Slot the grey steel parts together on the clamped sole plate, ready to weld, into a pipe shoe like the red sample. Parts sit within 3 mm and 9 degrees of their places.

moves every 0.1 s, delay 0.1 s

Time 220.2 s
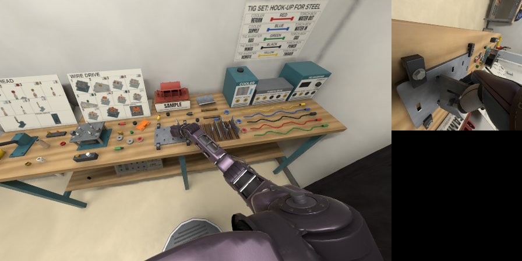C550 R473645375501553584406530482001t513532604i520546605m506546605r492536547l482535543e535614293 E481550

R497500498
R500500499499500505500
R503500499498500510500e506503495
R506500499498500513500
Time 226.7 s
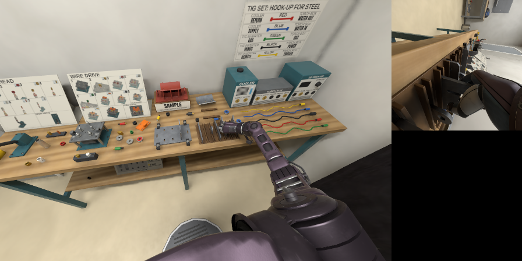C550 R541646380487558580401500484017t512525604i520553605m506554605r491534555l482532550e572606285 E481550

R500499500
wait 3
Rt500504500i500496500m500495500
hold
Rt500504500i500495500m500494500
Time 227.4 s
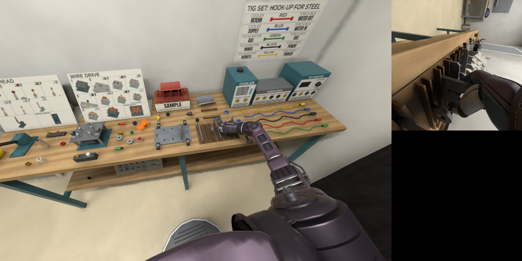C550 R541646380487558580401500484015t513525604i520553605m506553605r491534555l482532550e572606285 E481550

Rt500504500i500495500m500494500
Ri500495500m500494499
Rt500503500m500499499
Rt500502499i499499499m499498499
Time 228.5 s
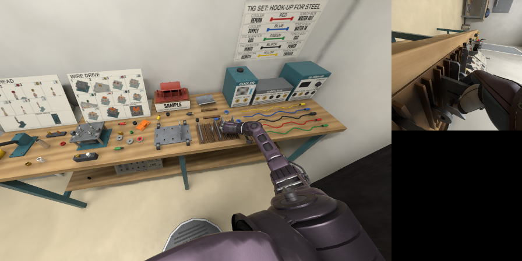C550 R541646380487558580401500484002t513531604i520546605m506545605r491534552l482533546e572606285 E481550

hold
R499494499r500500498l500501498
R499486499
R499473500r500501498l500501498
R499461499
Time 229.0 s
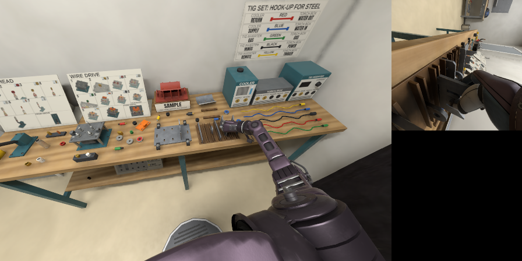C550 R541643380488558580401500485002t513531604i520546605m506545605r491534549l482534544e573605285 E481550

R488459497500500499500
R471466496501499498500
R456477496501499497500r500501499
R448489495501499495500
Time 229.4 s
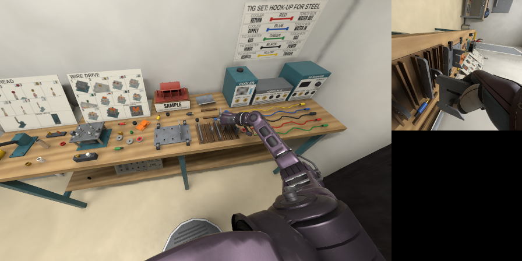C550 R533628379489558580401503484001t513531604i520546605m506545605r491535548l482535543e578601286 E481550

R444496494501499495500
R444498494501498496500
R445498494501498496500
R445499494501499495500
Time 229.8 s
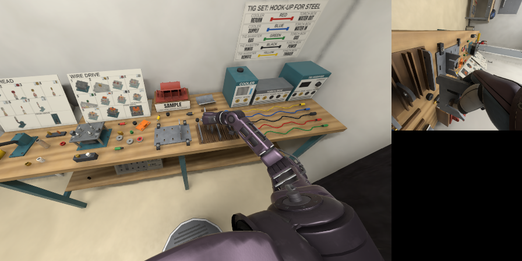C550 R511627378491558581402510482001t513532604i520546605m506545605r492536547l482535543e571603291 E481550

R445498494501499495500
R444498494501498495500e458509511
R445499494501498495500
R445499494501499495500
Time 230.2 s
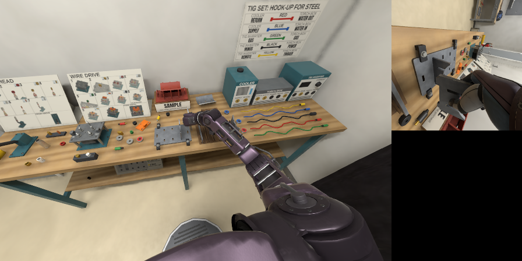C550 R487627376494558581403517480001t513532604i520546605m506545605r492536547l482535543e555607296 E481550

R447502494501499495500
R449509494501499496500
R461520495501499497500
R479532496501499498500
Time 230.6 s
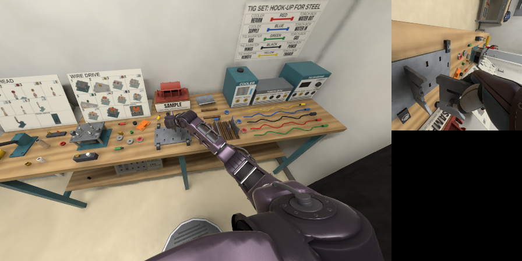C550 R465630375497558582405524479001t513532604i520546605m506545606r492536547l482535543e537608300 E481550

R493535497
R500528497
R501516498
R500506498
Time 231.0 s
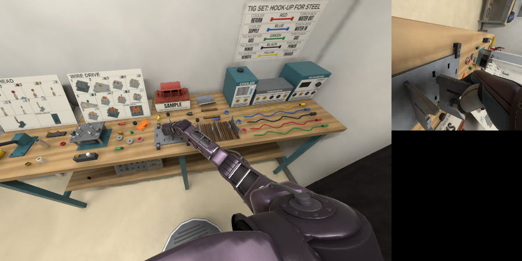C550 R462643375497557582406525479001t513532604i520546605m506545606r492536547l482535543e531610298 E481550

hold
hold
Rt499511496
hold
hold
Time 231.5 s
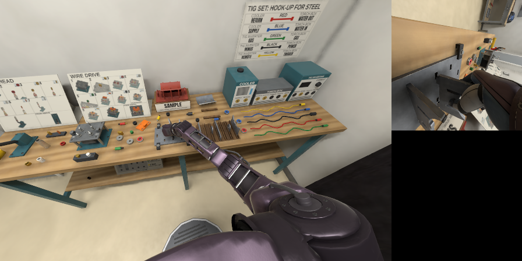C550 R462644375497557582406525479001t513532604i520546605m506545606r492536547l482535543e531610298 E481550

R500499498
hold
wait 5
R499499497501500500500
R498501496502500500500
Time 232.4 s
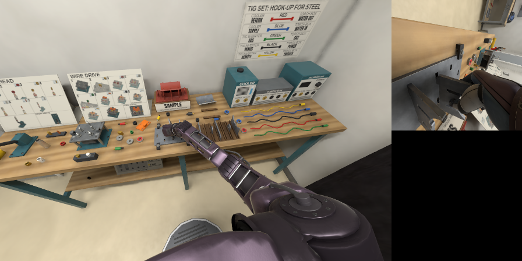C550 R462644374497557582406525479001t513532604i520546605m506545606r492536547l482535543e531610298 E481550

R497503496502500500500
R496502497
R495501498501500500500
R496501498
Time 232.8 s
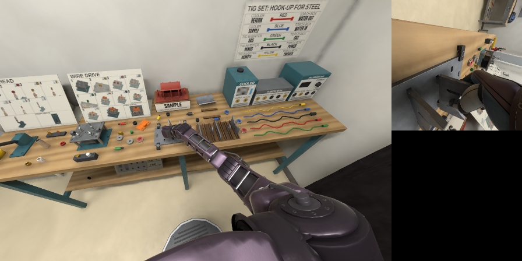C550 R461645374497556583406526480001t513532604i520546605m506545606r492536547l482535543e530611297 E481550

R496501498
R496501498
R498500499500500503500
R502500499499500509500
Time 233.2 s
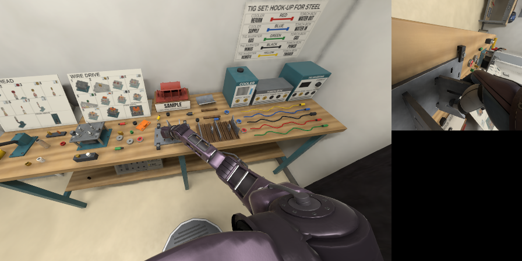C550 R460646374497555583405525480001t512532604i520546605m506546606r492536547l482535543e529611296 E481550

R506500499498500513500
R507500499498500513500e512503497
R506500500498500512500e511502498
R505500500499500509500
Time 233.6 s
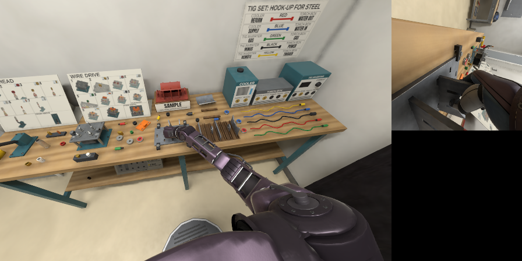C550 R462647374487556582402508479001t512532604i520546605m506546606r492536547l482535543e533612295 E481550

R504501499499500506500
R503500499500500504500
hold
R500499499500500500500
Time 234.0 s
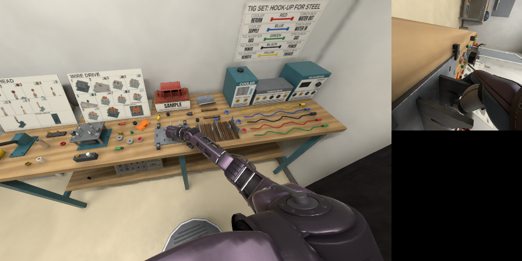C550 R463647374482555581402499479001t512532604i520546605m506546606r492536547l482535543e536612295 E481550

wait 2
R499500499t500506498i499497499m499496498
Rt500501500i500499500m500499500
R499499498t500498500i500502500m500502500
Rt500496500i500504500m500504500
Rt500494499i500508499m500509499r500500501l500500501
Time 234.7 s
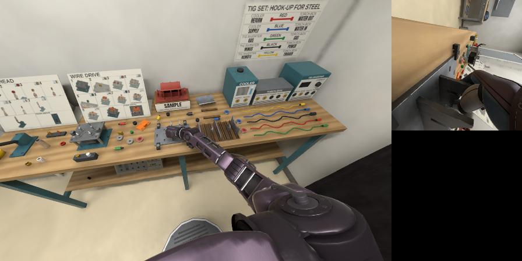C550 R463647374483556581402499479004t512530604i520547606m506546606r492536547l482535543e536612295 E481550

Rt500494500i500506500m500507500r500499504l501497503
Rt500498500r500499503l500499503
Rm499500500r500499505l501498503
Rr500499504l500500504
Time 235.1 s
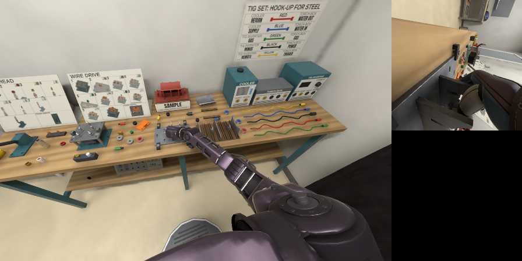C550 R463647374483556581402499479017t512524604i520554605m506554606r492535550l482533545e536612295 E481550

Rr500499504
R500494499r500500502
R500485499l500500501
R502474500
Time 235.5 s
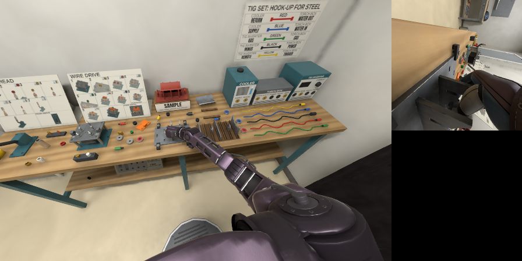C550 R463646374483556581402500479016t512525604i520554605m505554605r492534555l482533549e537612295 E481550

R508465500499500500500l501500501
R522467501497500499500
R539480502495501499500
R550491504494501499500e537492500
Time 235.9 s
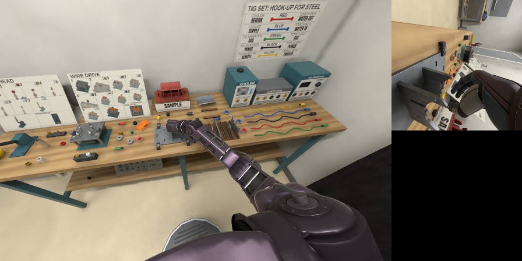C550 R468634374483558580402500479016t512525604i520554605m505554605r492534555l482533550e542610297 E481550

R554497504494501499500
R555499504494501498500
R555499504493501498500
R555499504493501499500
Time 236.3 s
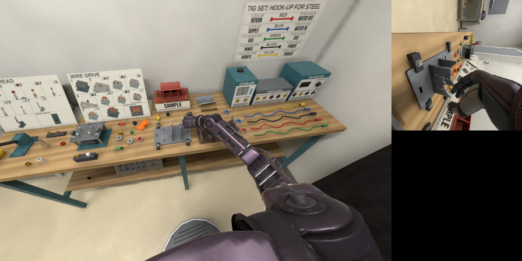C550 R491632376485565575402500481016t512525604i520554605m505554605r492534555l482533550e558606296 E481550

R555499504493501499500
R554499504494501498500
R554499504494501498500
R554499504493501498500
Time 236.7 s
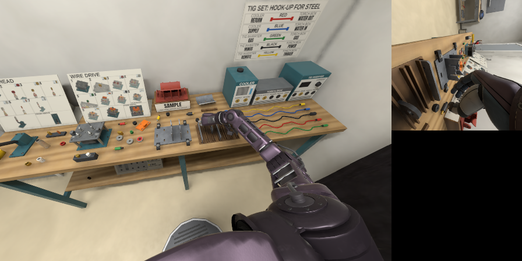C550 R514632377488572568402499483016t512525604i520554605m505554605r492534555l482533550e572599294 E481550

R555499504493501498500
R552500504494501498500
R548501504494501499500
R538503503495501499500
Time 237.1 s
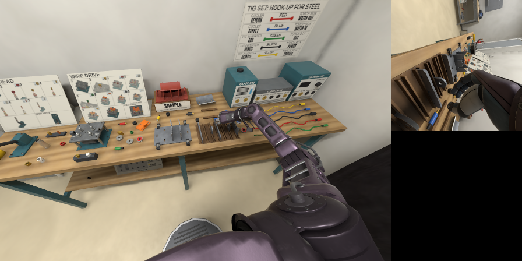C550 R538632378490578561401500484016t512525604i520554605m505554605r492534555l482533550e579593293 E481550

R525506502497501499500
R514507500498501499500
hold
hold
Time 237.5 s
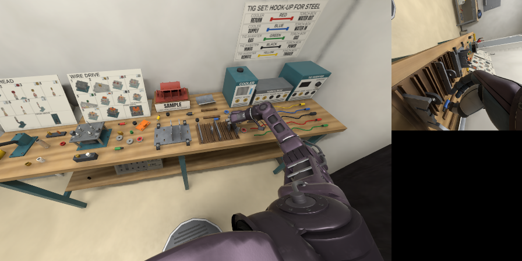C550 R550634379491582557401499485016t512525604i520554605m505554605r492534555l482533550e580591295 E481550

hold
hold
R499499500
hold
hold
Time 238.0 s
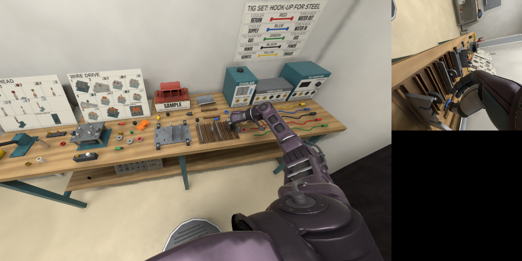C550 R551634379491582557401500485016t512525604i520554605m505554605r492534555l482533550e580591295 E481550

hold
R499505500500499499500
R499511500
R499516500
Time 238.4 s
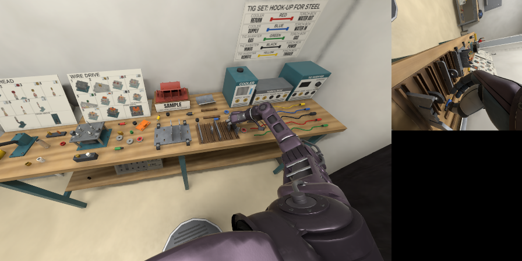C550 R551636380491582557401501484016t512525604i520554605m505554605r492534555l482533550e579591295 E481550

R499519499
R499517499
R499512499
R499506499
